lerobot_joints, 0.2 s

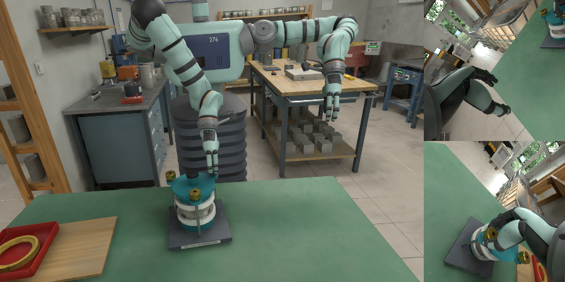R joints 112 15 -133 106 71 -60 162, 433 -44 176, 1 -1 -100, 98 -21 1, 24, tips 14 21 105, 20 56 105, 6 58 106. L joints 41 91 -46 123 85 -57 48, 422 313 301, 0 0 -100, -94 33 0, 56, tips 13 -5 105, 21 -73 106, 6 -73 105. Torso joints 427. Base. Camera 1098 -128 574, -90 11 -42, 16 99 -7
{"right_j1.pos": 111.9, "right_j2.pos": 15.2, "right_j3.pos": -132.8, "right_j4.pos": 106.1, "right_j5.pos": 70.8, "right_j6.pos": -60.1, "right_j7.pos": 162.1, "right_grip.pos": 30, "right_thumb_x.pos": 14.1, "right_thumb_y.pos": 20.5, "right_thumb_z.pos": 104.7, "right_index_x.pos": 20.4, "right_index_y.pos": 56.3, "right_index_z.pos": 105.4, "right_middle_x.pos": 5.8, "right_middle_y.pos": 58.3, "right_middle_z.pos": 105.6, "left_j1.pos": 40.9, "left_j2.pos": 90.5, "left_j3.pos": -46.2, "left_j4.pos": 123.3, "left_j5.pos": 85.0, "left_j6.pos": -56.9, "left_j7.pos": 48.3, "left_grip.pos": 69, "left_thumb_x.pos": 12.8, "left_thumb_y.pos": -4.9, "left_thumb_z.pos": 104.8, "left_index_x.pos": 20.6, "left_index_y.pos": -73.1, "left_index_z.pos": 106.0, "left_middle_x.pos": 5.9, "left_middle_y.pos": -73.4, "left_middle_z.pos": 105.5, "t1.pos": 427.4, "forward.pos": 0.0, "left.pos": 0.0, "turn_left.pos": 0.0}

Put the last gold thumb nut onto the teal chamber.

{"right_j1.pos": 104.6, "right_j2.pos": 26.0, "right_j3.pos": -127.1, "right_j4.pos": 109.8, "right_j5.pos": 55.1, "right_j6.pos": -59.1, "right_j7.pos": 146.5, "right_grip.pos": 35, "right_thumb_x.pos": 13.1, "right_thumb_y.pos": 17.5, "right_thumb_z.pos": 104.7, "right_index_x.pos": 19.4, "right_index_y.pos": 58.3, "right_index_z.pos": 105.4, "right_middle_x.pos": 5.8, "right_middle_y.pos": 60.3, "right_middle_z.pos": 105.6, "left_j1.pos": 41.1, "left_j2.pos": 90.4, "left_j3.pos": -46.2, "left_j4.pos": 123.4, "left_j5.pos": 84.9, "left_j6.pos": -57.3, "left_j7.pos": 48.7, "left_grip.pos": 70, "left_thumb_x.pos": 12.8, "left_thumb_y.pos": -4.9, "left_thumb_z.pos": 104.8, "left_index_x.pos": 20.5, "left_index_y.pos": -72.7, "left_index_z.pos": 105.9, "left_middle_x.pos": 5.8, "left_middle_y.pos": -73.5, "left_middle_z.pos": 105.4, "t1.pos": 427.0, "forward.pos": -0.1, "left.pos": 0.0, "turn_left.pos": 0.0}
